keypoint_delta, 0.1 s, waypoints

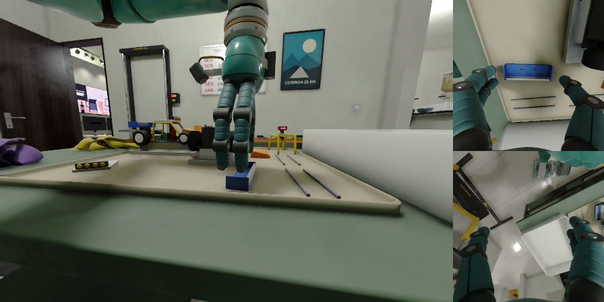R 304 -243 -58, 0 100 0, -83 0 57, 126, tips 0 -75 146, 12 74 147, -12 74 147. L 25 34 231, -1 100 0, 30 0 95, 103, tips 0 61 145, 12 -60 147, -12 -60 147. Base. Head 34 9. Camera 935, 0 15 99, 100 0 0

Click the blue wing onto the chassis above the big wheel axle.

R500500500 L500503499502501503501501494t500499500i500499500m500500500 B500500500 E499500
